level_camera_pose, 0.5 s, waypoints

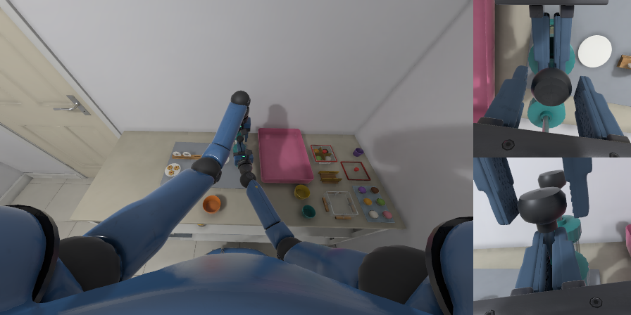R 18 650 555, -15 4 99, 99 0 15, 9. L 17 604 555, 1 100 0, -100 1 3, 50. Base. Camera 834, 0 81 58, 100 0 0
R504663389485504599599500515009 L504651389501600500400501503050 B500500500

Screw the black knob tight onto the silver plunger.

R504663389485504599599500515000 L504651389500600499452500412050
